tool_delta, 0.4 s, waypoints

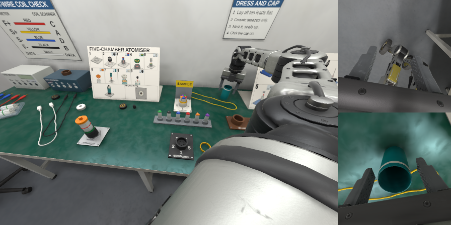R 353 381 591, 0 100 0, 85 0 -52, 69. L -442 227 -104, 1 100 0, 35 0 94, 57. Base. Head -44 44. Camera 439, 0 70 72, 100 0 0

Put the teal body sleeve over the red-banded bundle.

R500500499500500500467 L500500500 B500500500 E501500
